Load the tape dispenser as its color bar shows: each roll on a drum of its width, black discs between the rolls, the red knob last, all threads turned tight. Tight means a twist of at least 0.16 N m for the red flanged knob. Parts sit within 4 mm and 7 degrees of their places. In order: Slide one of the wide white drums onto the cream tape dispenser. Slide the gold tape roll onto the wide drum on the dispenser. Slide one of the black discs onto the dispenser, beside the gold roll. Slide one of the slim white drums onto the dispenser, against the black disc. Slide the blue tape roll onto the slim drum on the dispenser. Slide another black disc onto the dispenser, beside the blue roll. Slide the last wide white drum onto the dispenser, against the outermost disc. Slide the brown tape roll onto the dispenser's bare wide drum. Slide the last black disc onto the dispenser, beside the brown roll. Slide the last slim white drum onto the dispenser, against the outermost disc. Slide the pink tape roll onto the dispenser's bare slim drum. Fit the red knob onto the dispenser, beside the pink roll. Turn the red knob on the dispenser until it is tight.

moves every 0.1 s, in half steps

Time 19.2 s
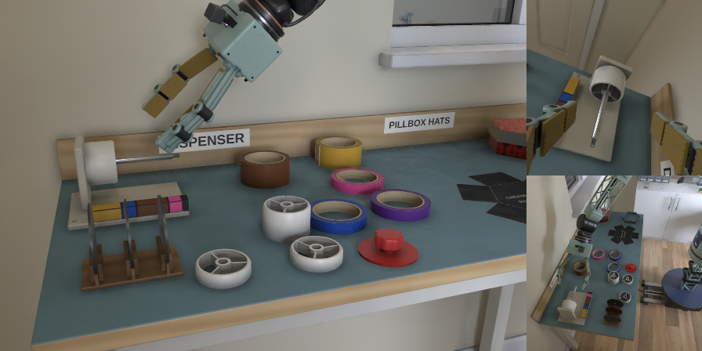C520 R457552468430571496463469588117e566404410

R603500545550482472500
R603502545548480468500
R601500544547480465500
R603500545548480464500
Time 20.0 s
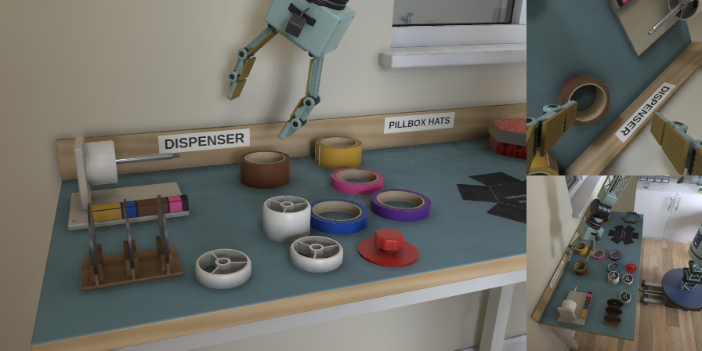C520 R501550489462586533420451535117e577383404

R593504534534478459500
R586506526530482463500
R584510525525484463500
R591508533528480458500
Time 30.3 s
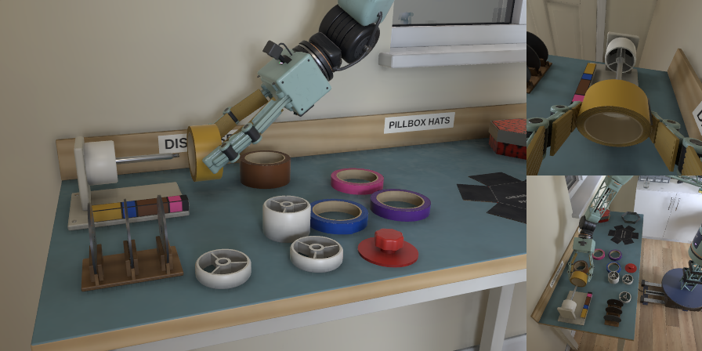C520 R475566470424560476470500595101e578423428

R500500500
R496502498
R480502495
R463500488
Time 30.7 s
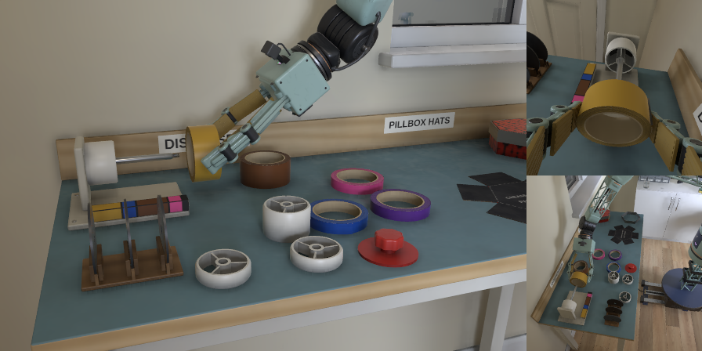C520 R473566470424560476470500595101e577423427

R442500482
R429498477
R419500475
R419498475
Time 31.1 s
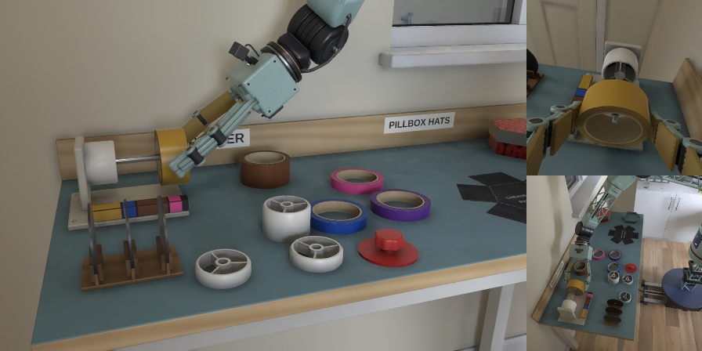C520 R458566465424561475469501595101e568427422

R427498476
R438500480
R455500486
R467498490
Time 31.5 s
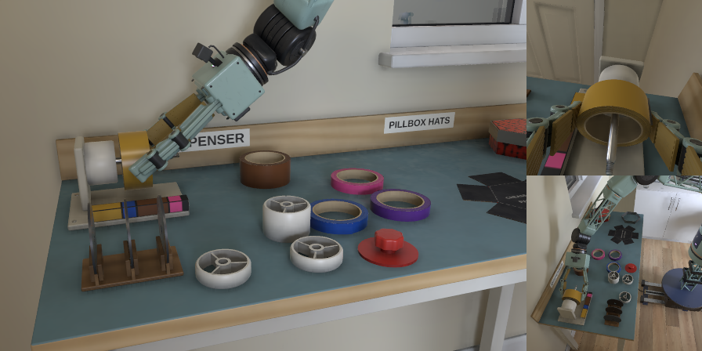C520 R444566461424561475469500595101e560430418

R473498491
R471500490
R463500488
R458500485
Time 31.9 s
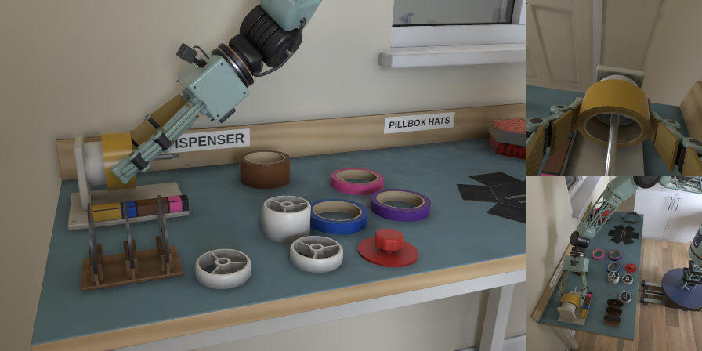C520 R437566459424560476470500595101e556432415

R463500488
R477500493
R490498497
R496498498
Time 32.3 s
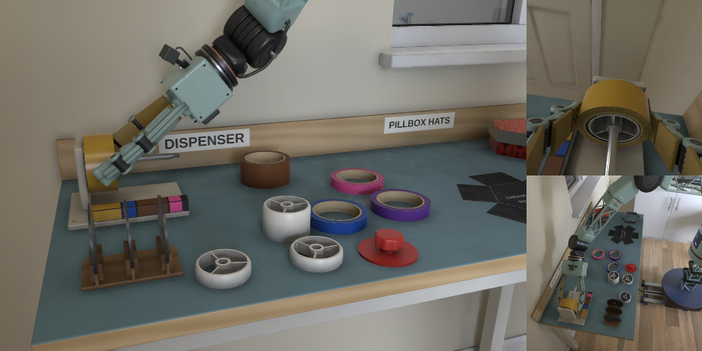C520 R431566457424560476470500595101e553434413

R500498500
hold
hold
R500500500500500500514
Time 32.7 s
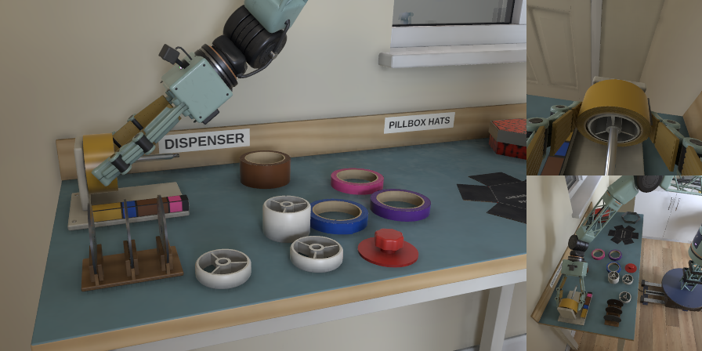C520 R431566457424560476470500595101e553434413

R500500500
hold
hold
R502496501
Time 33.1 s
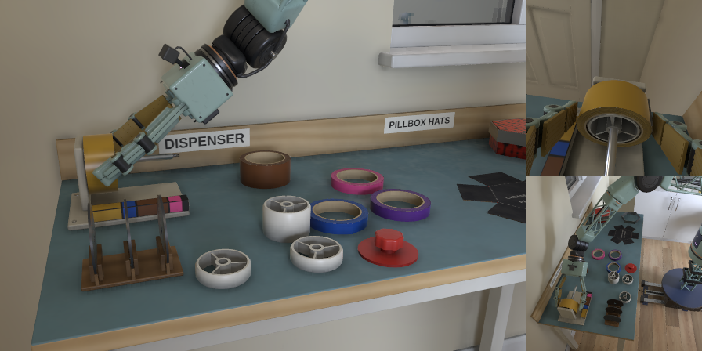C520 R431566457424560476470500595116e553434413

R510478503
R519458503
R533438497501502498500
R547432486502504496495
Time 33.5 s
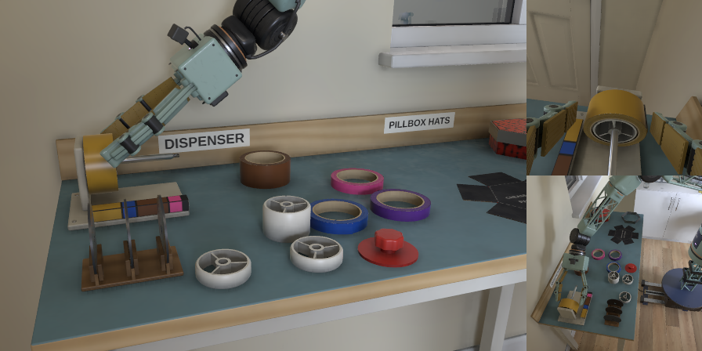C520 R437556456423560478472499596116e556424412

R562438466503504495500
R567456447502502492500
R568478432501500489500
R567492424500500487500
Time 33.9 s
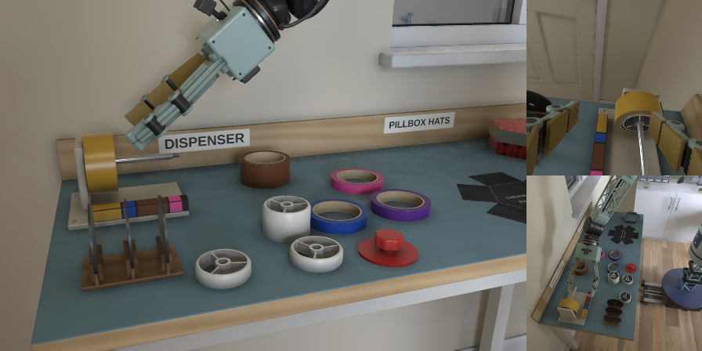C520 R452548444425564483476498597111e562402406

R568500420499498484500
R568500418501496485500
R568500420501496485500
R566504419501496485500
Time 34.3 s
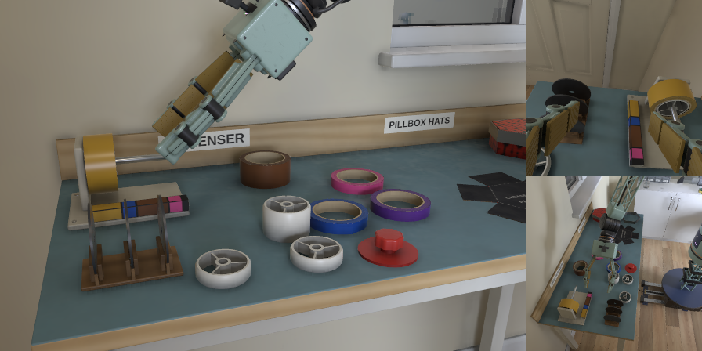C520 R466547427431571485477498597111e565387397

R565510416501494485500
R561518419501492485500
R547532430499492484500
R530546441498492486500
